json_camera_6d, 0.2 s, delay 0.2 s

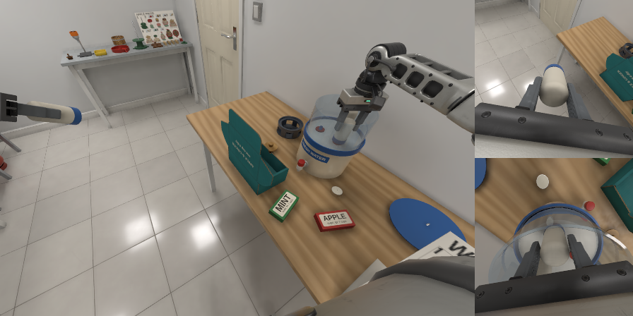R 362 -104 586, 0 69 73, -100 0 0, 47. L -427 -101 390, 17 -9 98, 97 17 -15, 41. Base. Camera 578, 0 -69 -73
{"right": {"position": [0.362, -0.104, 0.586], "rotation": [-0.001, 0.727, -0.687, -1.000, -0.001, -0.001], "gripper": 0.047}, "left": {"position": [-0.427, -0.101, 0.390], "rotation": [0.150, -0.982, -0.113, 0.974, 0.166, -0.153], "gripper": 0.041}, "base": [0.000, 0.000, 0.000]}

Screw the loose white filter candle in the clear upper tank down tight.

{"right": {"position": [0.363, -0.104, 0.586], "rotation": [0.048, 0.726, -0.686, -0.999, 0.034, -0.034], "gripper": 0.007}, "left": {"position": [-0.427, -0.101, 0.389], "rotation": [0.150, -0.982, -0.114, 0.974, 0.166, -0.153], "gripper": 0.031}, "base": [0.000, 0.000, 0.000]}
